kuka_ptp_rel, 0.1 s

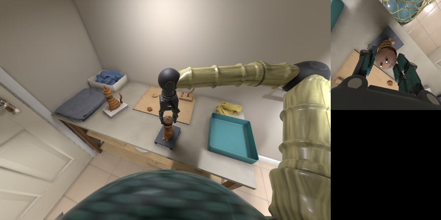R joints 102 32 88 129 100 87 -94, 503 17 200, 0 0 -100, -19 98 0, 53. Torso joints 608. Base. Head 4 46. Camera 130 5 656, 69 5 -72, 7 -100 0

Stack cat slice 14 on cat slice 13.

PTP_REL {A1 -0.15, A2 0.01, A3 -0.21, A4 0.17, A5 -0.30, A6 -0.17, A7 0.14}
GRIP(43.3)
